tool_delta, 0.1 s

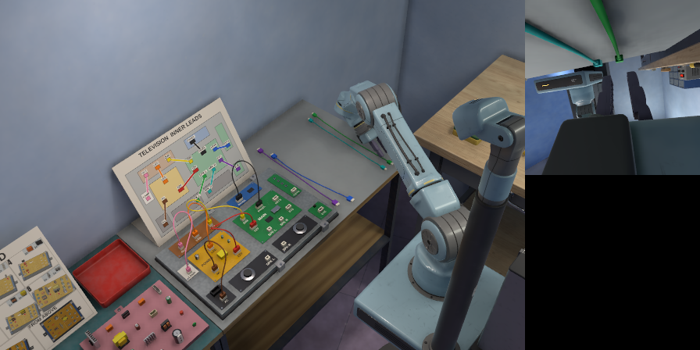R 304 1304 1359, 52 62 -59, 75 1 66, 19. Base. Camera 1343, -5 71 70, 100 7 0

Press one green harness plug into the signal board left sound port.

R501503517500500501500
